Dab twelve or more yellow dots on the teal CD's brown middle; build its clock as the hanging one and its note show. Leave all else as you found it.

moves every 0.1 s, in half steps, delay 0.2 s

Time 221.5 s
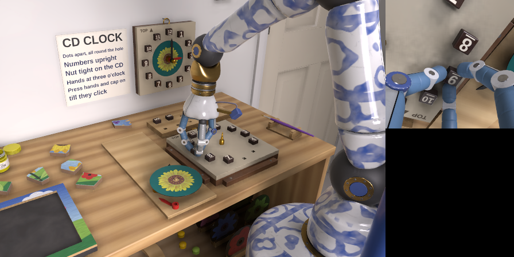C527 R503608439494600493421491440017t500487645i517509647m485508646e557505393

Rt500497500i502501500m498501500
Rt500496500i502502500m498502500
Rt500490501i505504500m494504500
Rt500487501m495504500
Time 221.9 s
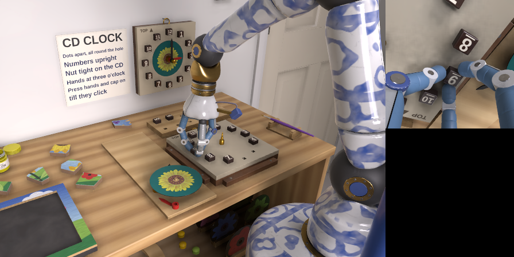C527 R503608439494600493421491440020t500486645i519510647m483508646e557505393

Rt500486501i502502499
Rt500488502i500501500
Rt500491502m499501500
hold
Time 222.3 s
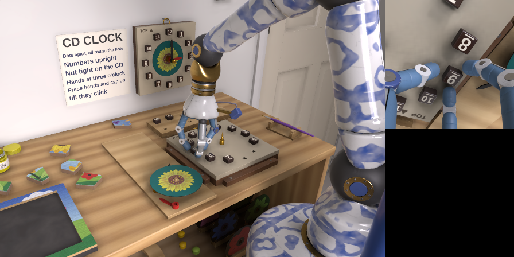C527 R503608439494600493421491440034t500476645i523513647m478512646e557505393

R500496500t500494502
R500474502t500495503
R493454514500504500500
R475448544502514498500t500504500
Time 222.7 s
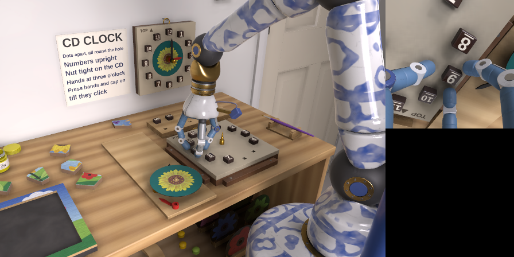C527 R503608439494600493421491440039t500470646i523513647m478513646e557505393

R453458575502524496500t500506499
R439480596502532494500
R434496604504536496500t500503499
R432502607506538496500
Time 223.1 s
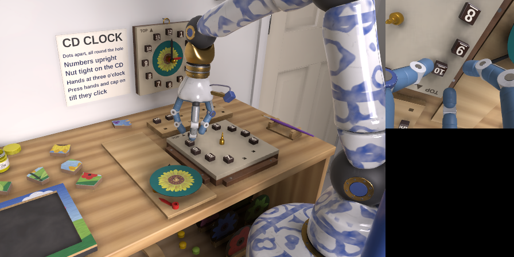C527 R498598447495600494415492447038t500471647i522513647m478513646e554506395

R434502608506538494500
R432504607504538494500
R437508602504534496500
R448514587502524498500
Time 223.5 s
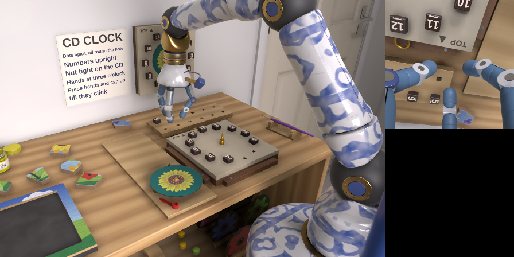C527 R485597469498600498404498471036t500474647i522513647m478513646e537518408

R461522563502514500500
R477532534
R491532511
R500518502
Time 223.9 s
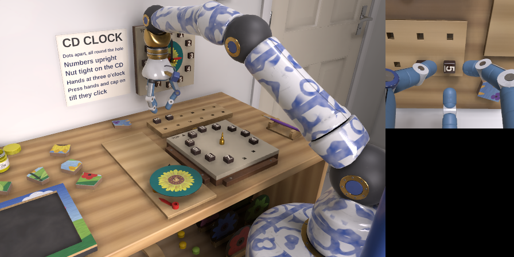C527 R475600486501600499401501489036t500474646i522513647m477513646e526537423

hold
R500502500
hold
R500504500t500501500
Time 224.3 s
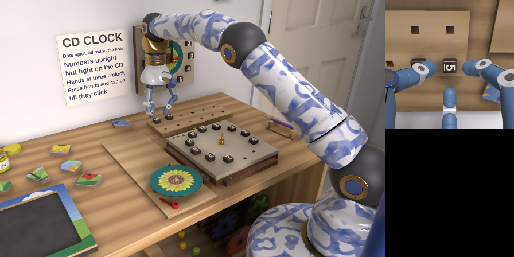C527 R473604488500600500401500489036t500474646i522513647m477513646e525539425

R502516498i500499500
R504530498
R502534498500498500500
R500526498
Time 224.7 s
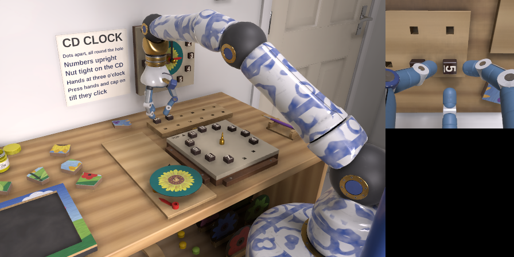C527 R473606488500600500401500489036t500474646i522513647m477513646e525539424

R500514500e492502493
Re494502494
hold
hold
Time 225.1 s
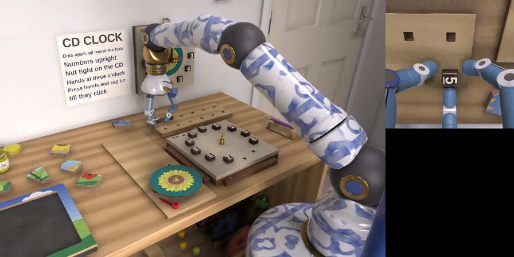C527 R474611487500600500401500488035t500475646i523513647m477513646e524539424

Rt500504500i496498500m503498500
Rt500505500i495498500m508496500
Rt500505500i495498500m504498500
Rt500505500i495497500m504498500
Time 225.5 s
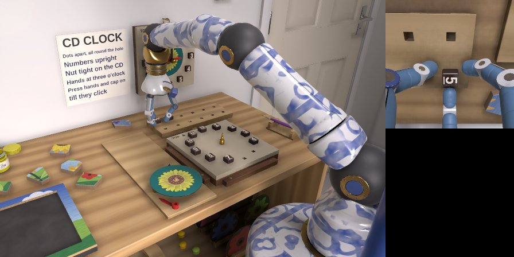C527 R474611487500600500401500488034t500475646i522512647m478513646e524539424

Rt500505500i495497500m504498500
Rt500503499i495497498m505497498
Rt500503498i494497497m506496497
hold
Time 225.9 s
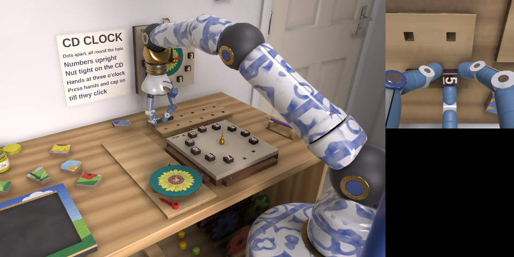C527 R474611487500600500401500488023t500481647i517510647m483510647e524539424

Ri497498498m503498498
Ri499497499m501499500
R500494500
R500478500t500502499
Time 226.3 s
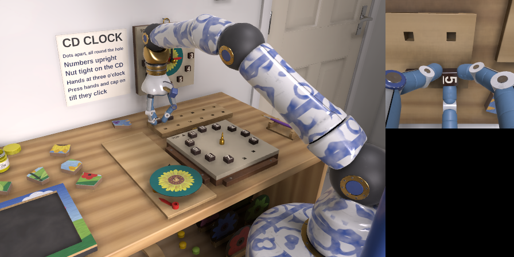C527 R474612487500600500401500488020t500481646i515510646m485509646e524539424

R506460496500504500500i498496499m502499499
R521438485500512500500
R540432471500524500500
R565452455500544500500
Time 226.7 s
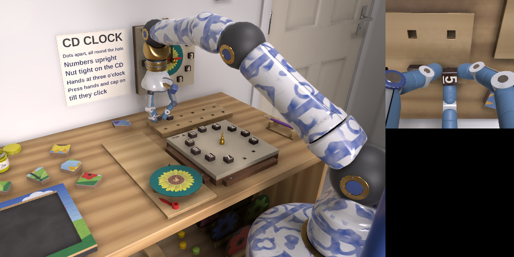C527 R474607487500600500401500489021t500481646i516510646m485509646e524538423

R584476444500560500500
R591490438498566500500t500504498m501498499
R593494436498570498500i497496498m502498499
R593496436498570498500
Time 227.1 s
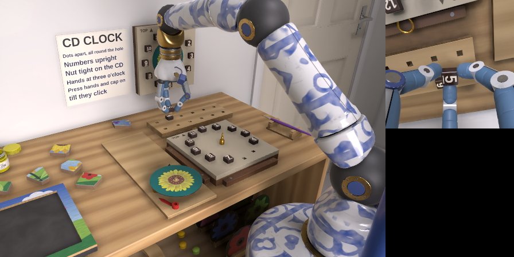C527 R486598479500600501402499518021t500481646i516509647m485509646e533523412

R593496438498568498500
R593496438498568498500t500504499
R591496438498568498500i497496498
R593496436498570498500
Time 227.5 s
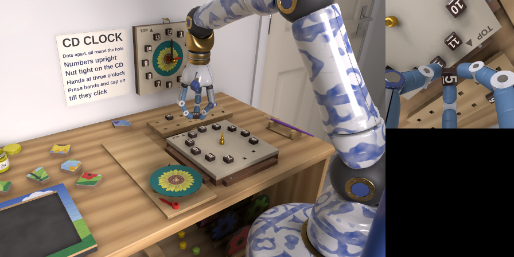C527 R506597466499600500422499563020t500481646i516509646m485508646e546510399

R593496436498568498500
R588496440498564498500
R584498444498554498500
R572506453498536498500
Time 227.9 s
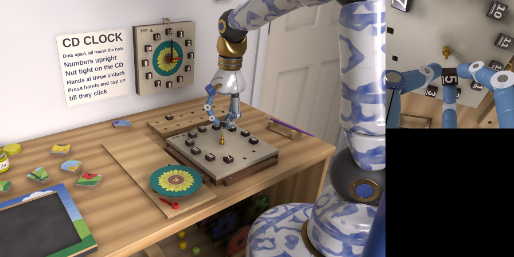C527 R524596453499600500461499592020t500481646i516509646m485508646e565502388

R555514464498520498500
R529524480
R511526493i498497498m500498500
R500518500m499499500
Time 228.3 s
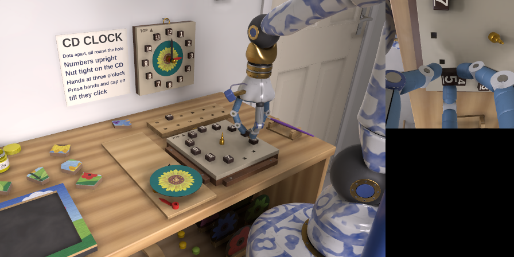C527 R539597443500600500488500599020t500481646i516509646m485508646e582501382

R500504502500500500500i498497499
Rm500499500
R500500500
hold
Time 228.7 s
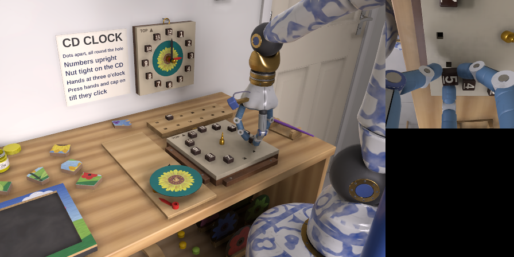C527 R541601442500600500489500599021t500481646i516509646m484508646e582501382

R500506500500504500500
R502508500500506500500
R502510500500508502500
R502512498500508502500i496496498m502500499
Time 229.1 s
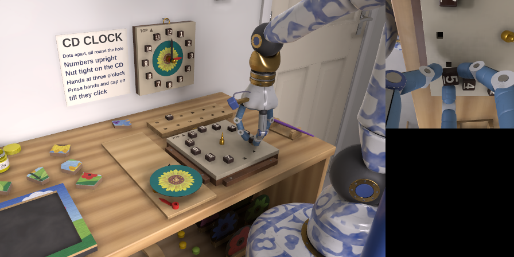C527 R541601442500600500490500600021t500481646i517509646m484508646e582501382

R502512498500508502500
R502510500500506500500
R502510500
R500512500
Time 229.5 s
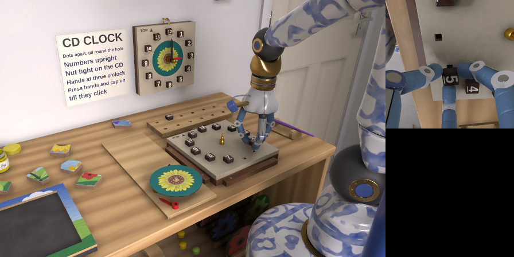C527 R541604442499600500496500600021t500481646i517509646m484508646e581501383

R500512500
R500510500
R500510500t500504498i496495497
R500510500
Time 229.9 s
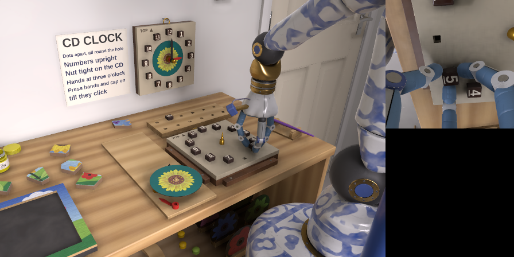C527 R541606442499600500497500600021t500481646i517509646m485508646e579501383

R500510500
R500510500
R500500500
hold
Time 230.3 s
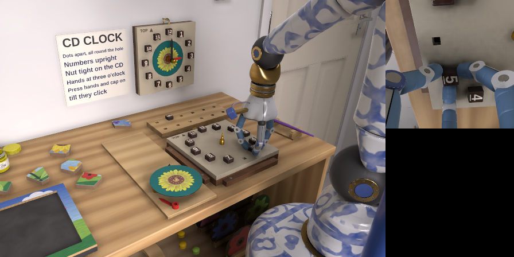C527 R541608442499600500497500600020t500481646i517509646m485508646e578501384

hold
hold
hold
hold
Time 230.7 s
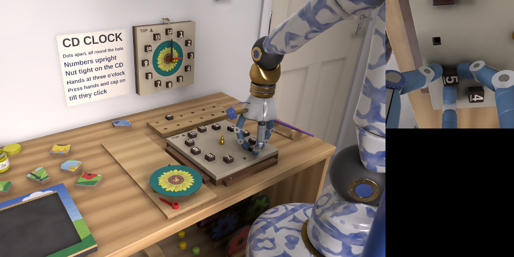C527 R541608442499600500497500600021t500482646i517509646m485509646e578501384

Ri496496499
Rt500502499i498498499
Rt500499500i500500499m499500500
Ri501500500m499501500
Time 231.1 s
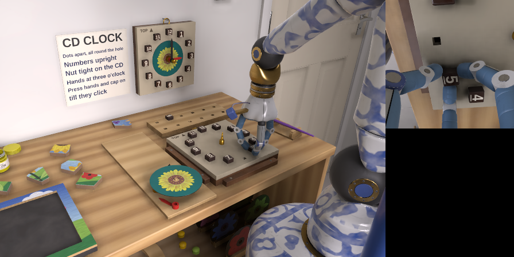C527 R541608442499600500497500600021t500482646i517509646m485509646e578501384

Rt500498500i502501500m498501500
Rt500498500i502501500m497502500
Rt500496500i503502500m496502500
Rt500496500i504502500
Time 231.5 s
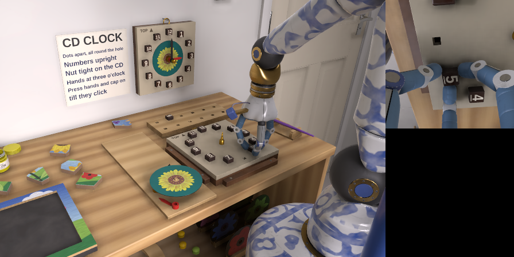C527 R541608442499600500497500600023t500480646i518510646m484509645e578501384

Rt500497500i503501500
Rt500499500
hold
Rm499501500
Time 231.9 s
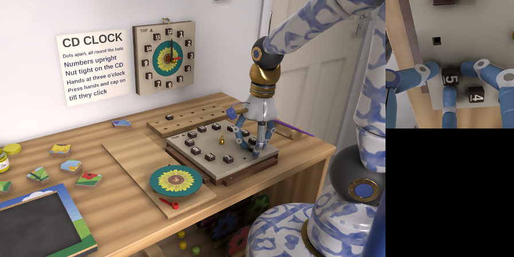C527 R541608442499600500497500600031t500476646i521511646m481511645e578501384

hold
R500486500
R500464502
R483450517t500499501m499501501
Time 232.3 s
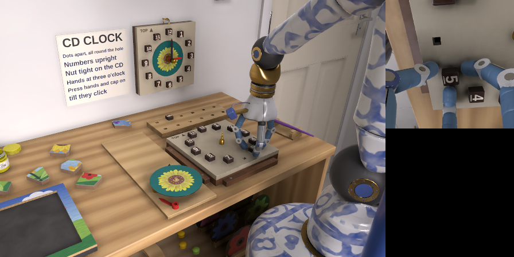C527 R541608442499600500497500600032t500476646i522511646m480511645e578501384

R457448539i500501501m498501501
R431462561500498500500t500499501
R418482576500496500500t500499500
R412498584i500501500
